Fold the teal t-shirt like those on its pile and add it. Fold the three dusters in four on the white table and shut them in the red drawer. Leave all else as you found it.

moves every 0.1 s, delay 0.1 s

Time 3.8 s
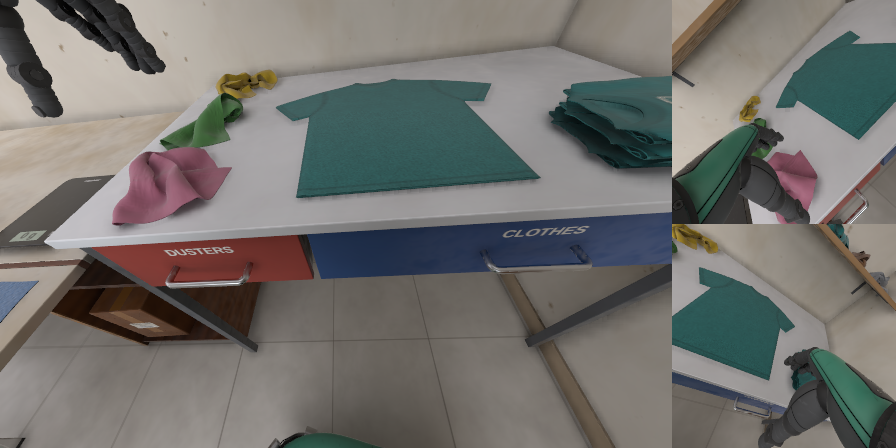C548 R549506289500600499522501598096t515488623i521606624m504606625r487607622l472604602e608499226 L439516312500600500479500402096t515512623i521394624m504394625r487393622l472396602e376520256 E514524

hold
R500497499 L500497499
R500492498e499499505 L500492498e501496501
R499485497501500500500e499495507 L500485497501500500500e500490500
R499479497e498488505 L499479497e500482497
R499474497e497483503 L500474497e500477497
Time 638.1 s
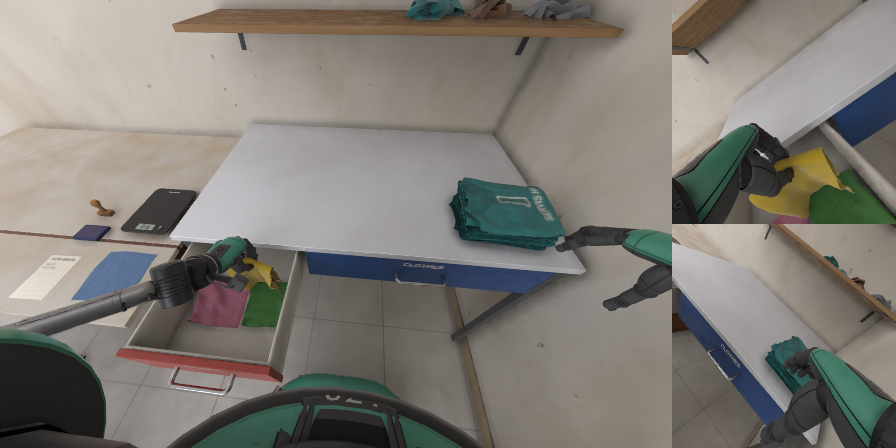C550 R606592293491598515477483596088t515495625i521599625m504598625r487599622l472599605e613538180 L441633324509598520485521403001t516460623i521444625m504444626r487450622l473447609e373559239 E506546

hold
hold
hold
hold
hold
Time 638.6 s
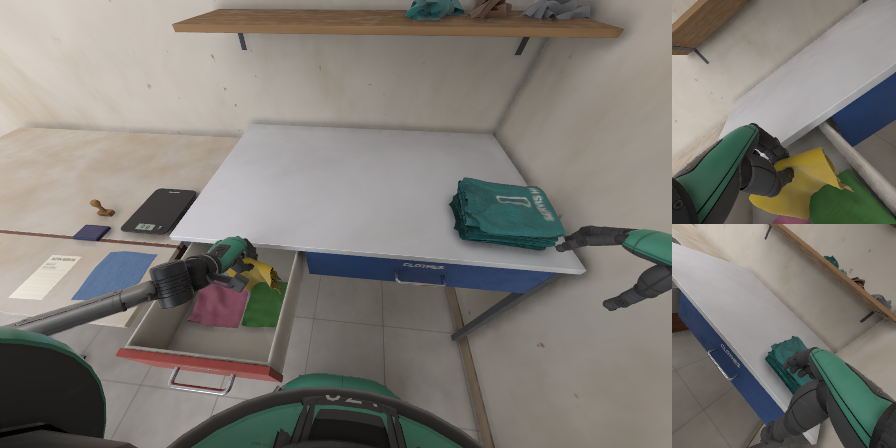C550 R606592293491598515477483596088t515495625i521599625m504598625r487599622l472599605e613538180 L441633324509598520485521403001t516460623i521444625m504444626r487450622l473447609e373559239 E506546

hold
hold
hold
hold
hold
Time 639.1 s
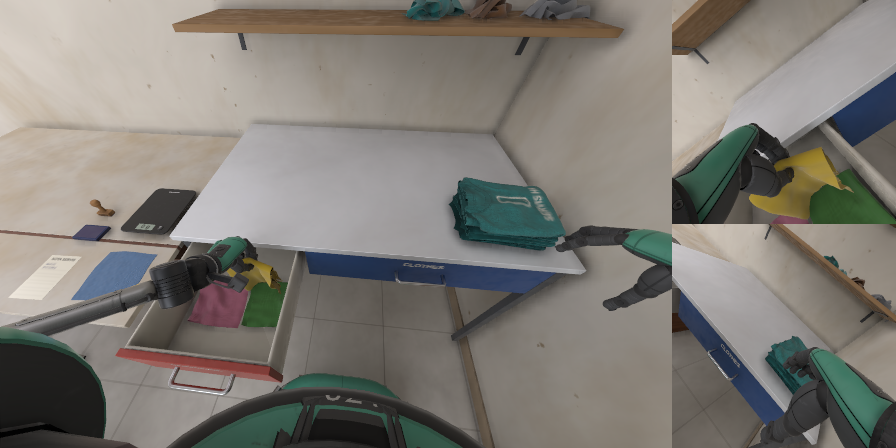C550 R606592293491598515477483596088t515495625i521599625m504598625r487599622l472599605e613538180 L441633324509598520485521403001t516460623i521444625m504444626r487450622l473447609e373559239 E506546

hold
hold
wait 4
L500501487497499501500
L501501474493497502500
L502502468491496503500
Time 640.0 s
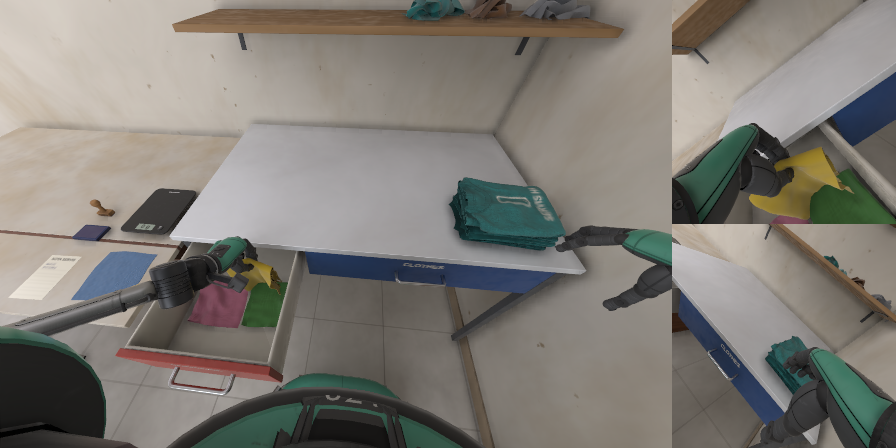C550 R606592293491598515477483596088t515495625i521599625m504598625r487599622l472599605e613538180 L441633323508598519485520403001t516460623i521444625m504444626r487450622l473447609e373558239 E506546

L502503471491496503500
L501504474493497502500
L501505476494498502500
L500506478495498502500
L501506481495498502500
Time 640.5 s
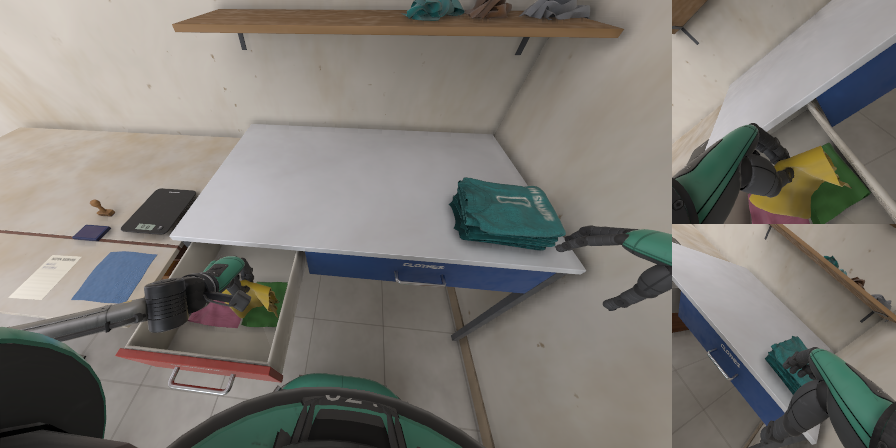C550 R606592293491598515477483596088t515495625i521599625m504598625r487599622l472599605e613538180 L441635308504600506490507401001t516460623i521444625m504444626r487450622l473447609e371551240 E506546

L501507485495498502500
L501508490494498503500
L500511496494499502500
L501513500493499501500
L501515502492499500500
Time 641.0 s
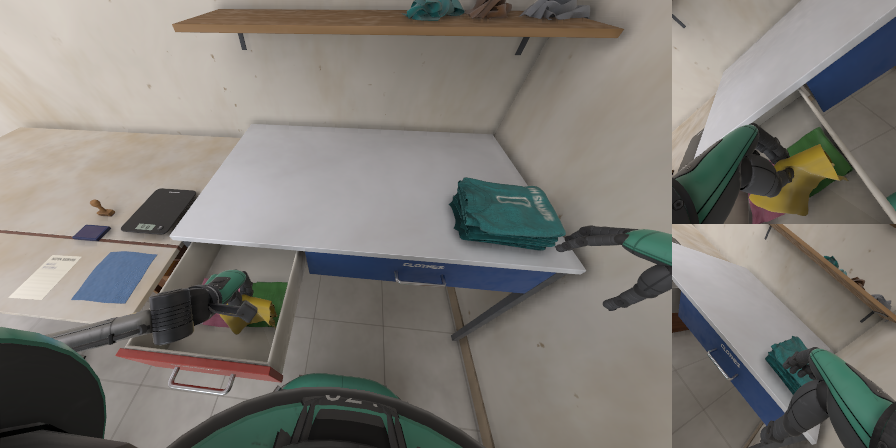C550 R606592293491598515477483596088t515495625i521599625m504598625r487599622l472599605e613538180 L441639301499600497494497400001t516460623i521444625m504444626r487450622l473447609e372556238 E506546

L501516503492499501500
L501516506493500501500
L502514508494500500500
L502513512494500500500
L502513514494500500500
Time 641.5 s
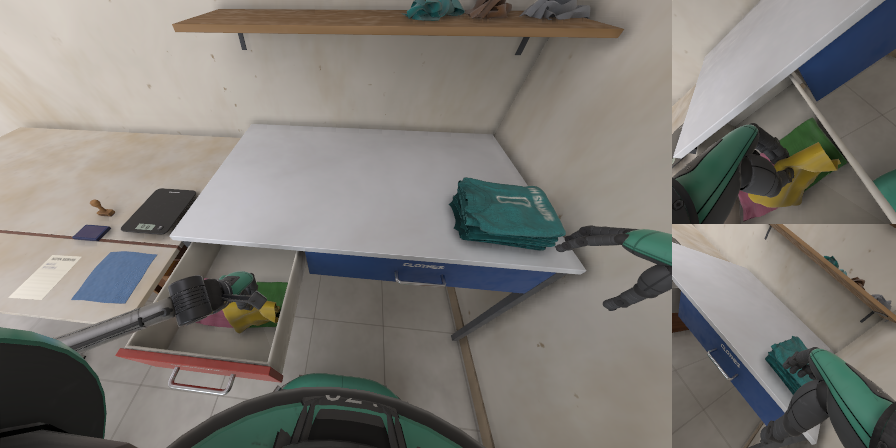C550 R606592293491598515477483596088t515495625i521599625m504598625r487599622l472599605e613538180 L442647303498599485495485401001t516460624i521444625m504444625r487450622l473447609e377568237 E506546

L502513515494500501500
L502513514495500501500
L502513515495500501500
L503514514495501500500
L502513515496501500500
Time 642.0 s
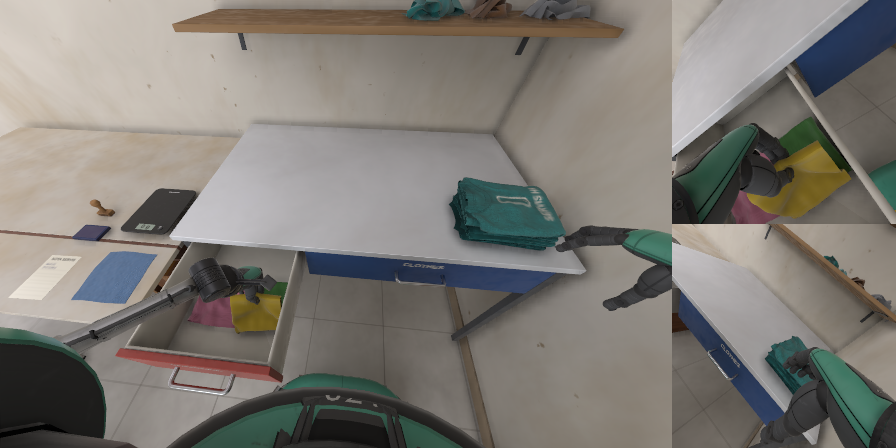C550 R606592293491598515477483596088t515495625i521599625m504598625r487599622l472599605e613538180 L442654310497597475496475403001t516460624i521444625m504444625r487450622l473447609e383578241 E506546

L502513515497501500500
L502512515497501500500
L502512515497501500500
L501512514498501500500
L501511513
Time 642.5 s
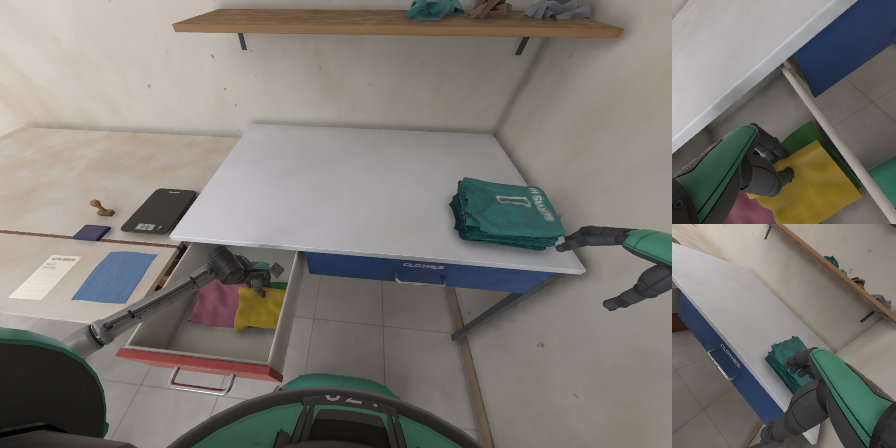C550 R606592293491598515477483596088t515495625i521599625m504598625r487599622l472599605e613538180 L443660317497595468494468405001t516460624i521444625m504444625r487450622l473447609e390585247 E506546

L502509511500501499500
L502507511501501499500
L501507510501502499500
L500506509502501500500
L500504507503501500500
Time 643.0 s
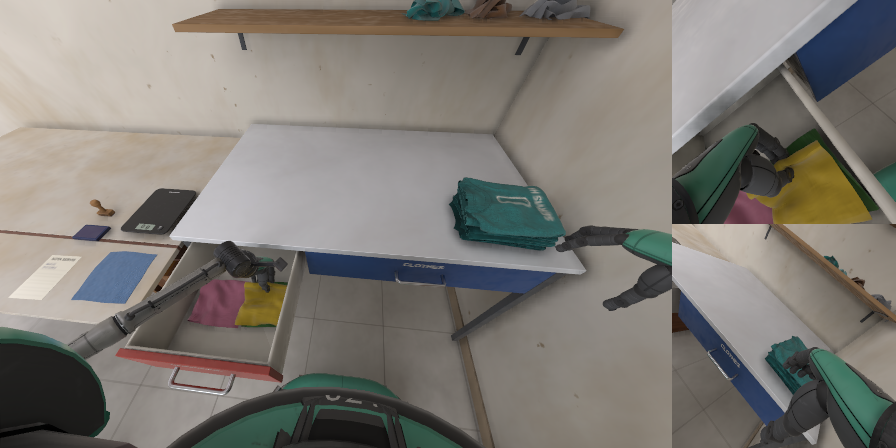C550 R606592293491598515477483596088t515495625i521599625m504598625r487599622l472599605e613538180 L444665323497595468492468406001t516460624i521444625m504444625r487450622l473447609e394589250 E506546

L501503505503501499500
hold
hold
hold
hold
L500500500502500500500t500492497r500499500
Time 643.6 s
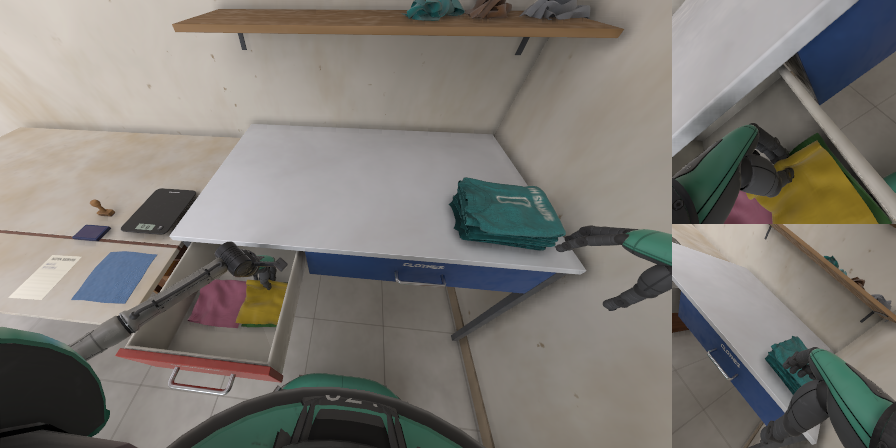C550 R606592293491598515477483596088t515495625i521599625m504598625r487599622l472599605e613538180 L444667325497596471490471405001t516460624i521444625m504444625r487450622l473447609e395589250 E506546

L500500500504500500500t500497499i500502499m500500499r500496500l499496500
L500501500505500500500t499504501i500498500m500497500r500493500l500494500
L500500501505500499500t499505501r500493500l500494500
L500500501505500499500t499510501i500494500m500494500r500492499l500493500
L500500502506500499500t500504500i500497500m500498500r500496500
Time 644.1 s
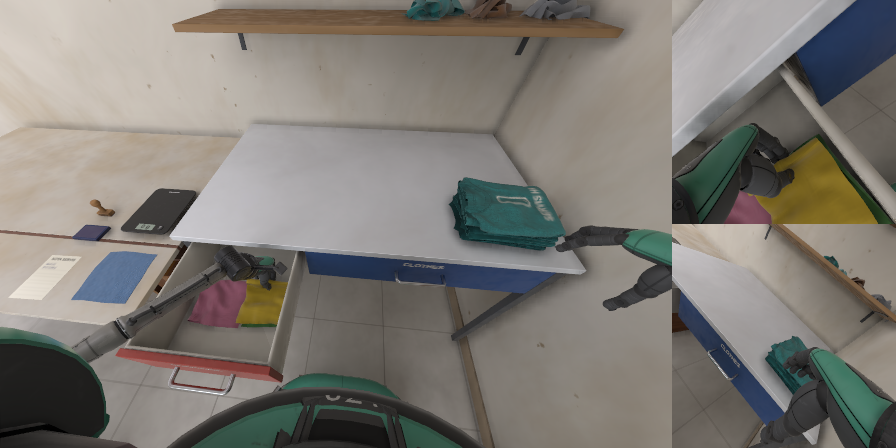C550 R606592293491598515477483596088t515495625i521599625m504598625r487599622l472599605e613538180 L444667326497597476490476403005t515462624i521442625m504442625r487444622l473442609e394589248 E506546

L500500502507500500500t500506500i500494500m500494500r500493500l500492500
L500500502508500500500t500502500i500498500m500498500r500497500l500497500
L500500502508501499500t500506500i500494500m500494500r500494500l500494500
L500499502509501499500t500502500i500498500m500498500r500498500l500498500
L500499503509501499500t500506500i500494500m500494500r500494500l500494500
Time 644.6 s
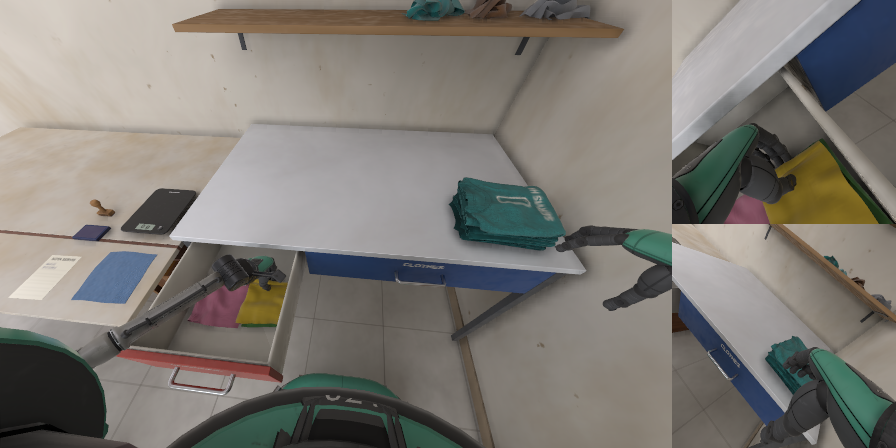C550 R606592293491598515477483596088t515495625i521599625m504598625r487599622l472599605e613538180 L444667327499599488489488401019t515470624i521436625m504436625r487436621l473434609e393589245 E506546

L500499503509501499500t500502500i500498500m500498500r500498500l500498500
L500499503509501499500t500506500i500494500m500494500r500494500l500494500
L500499502508501499500t500502500i500499500m500498500r500498500l500498500
L500499503507501499500t500505500i500496500m500496500r500496500l500496500
L500499504507501499500t500502500i500498500m500498500
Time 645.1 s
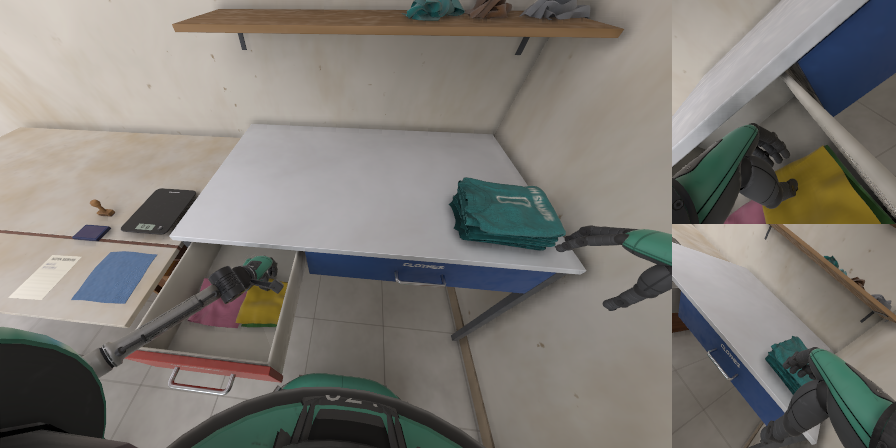C550 R606592293491598515477483596088t515495625i521599625m504598625r487599622l472599605e613538180 L444667329500600503487503401032t515476624i521429625m504429625r487429622l473427609e393590240 E506546

L500499503507501500500t500503500i500497500m500498500l500497500
L499498501506501500500m500499500r500499500
L498492497505501500500
L496486493
L494479488503500500500
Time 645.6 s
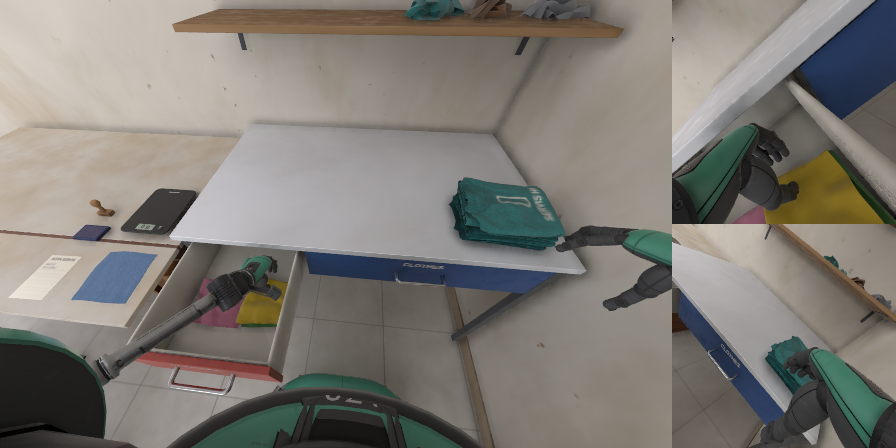C550 R606592293491598515477483596088t515495625i521599625m504598625r487599622l472599605e613538180 L444665330501599514485514402038t514479624i521427625m504427625r487427622l473424609e393590236 E506546

L492474484503499499500t501500500i500501500l500501500e482480486
L490472481504499499500
L489472480504498499500t500499500i501500500r500501500
L487473477504497499500t500499500i500501500m500501500
L486472475505497500500
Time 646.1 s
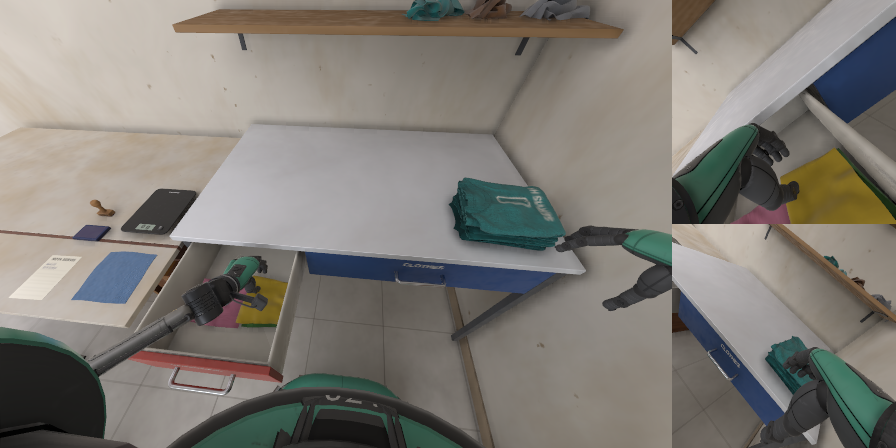C550 R606592293491598515477483596088t515495625i521599625m504598625r487599622l472599605e613538180 L441653323502598520486520403037t515479624i521427625m504427625r487427622l473425609e385581228 E506546

L486473474505497500500t500495499i500503499m500502499
L485475473505497499500t500499500i500499500m500501500r500501500l499501500
L484479473505497499500t500496500i500502500m500501500
L483482472506497500500t500501501i500500501l500502500
L482484472507497500500t500497500i500501500l500501500
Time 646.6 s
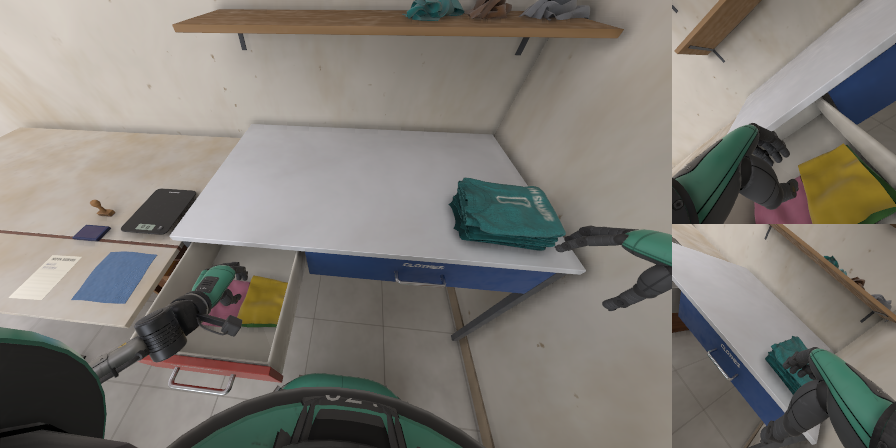C550 R606592293491598515477483596088t515495625i521599625m504598625r487599622l472599605e613538180 L434640310503596529491529405033t515476624i521428625m504429625r487428622l472425609e381569211 E506546

L482486472507497500500t500501500r500501500l500501500
L484490476505498500500i500501500m500501500e531491451
L487494480503498500500e542501453
L489496484502499500500e552509456
L492495486503499500500e556510461
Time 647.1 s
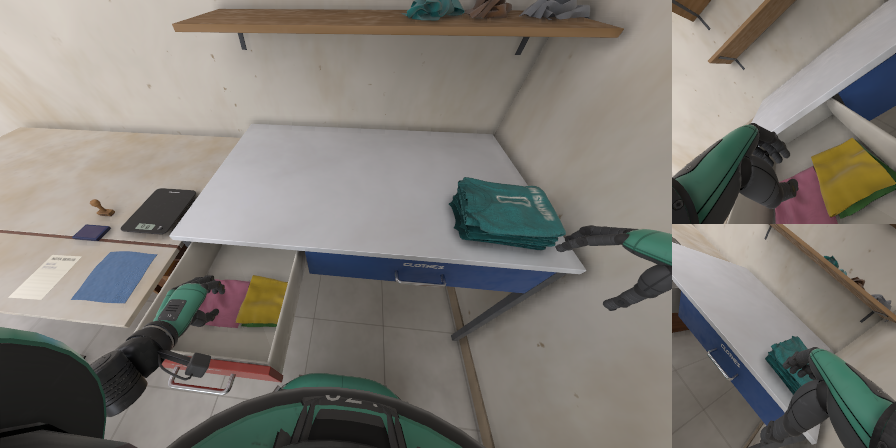C550 R606592293491598515477483596088t515495625i521599625m504598625r487599622l472599605e613538180 L427633298503593537494537407032t515476624i521430625m504430625r487429622l472427609e394563186 E506546

L495496492503499500500e538507477
L497498497
hold
hold
hold
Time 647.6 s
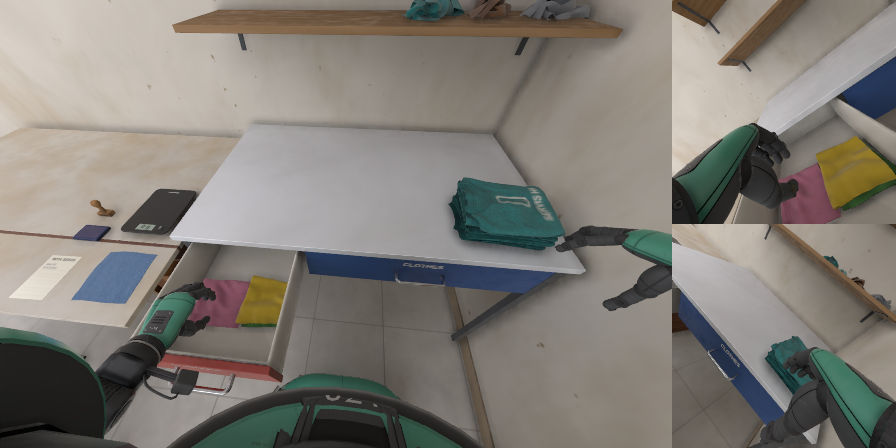C550 R606592293491598516477483596088t515495625i521599625m504598625r487599622l472599605e613538180 L424632295502591540495540409032t515477624i521430625m504430625r487429622l472427609e409566176 E506546

hold
hold
hold
hold
hold
L497501497500502500500e507501497
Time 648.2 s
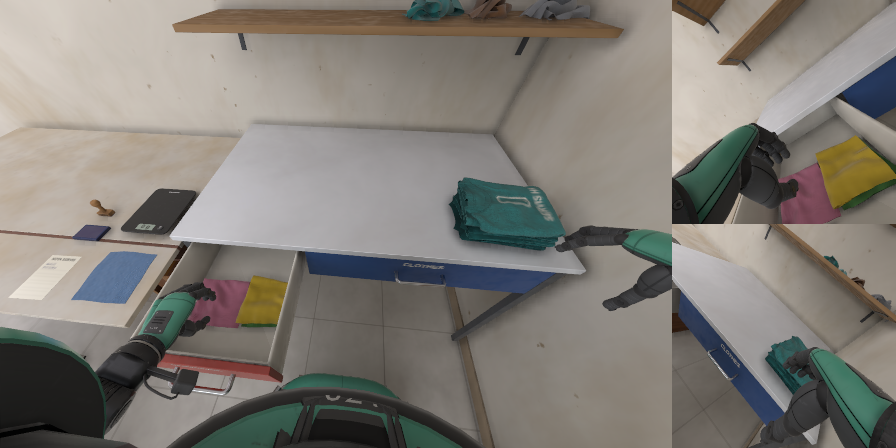C550 R606592293491598515477483596088t515495625i521599625m504598625r487599622l472599605e613538180 L424632295502592540495540409032t515477624i521430625m504430625r487429622l472427609e409566176 E506546

L493501495500503500500e513502494
L490500494500504500500e515502493
L490499495501504500500e512501495
L490499495501504500500e510500495
L490500495501504500500e509502498
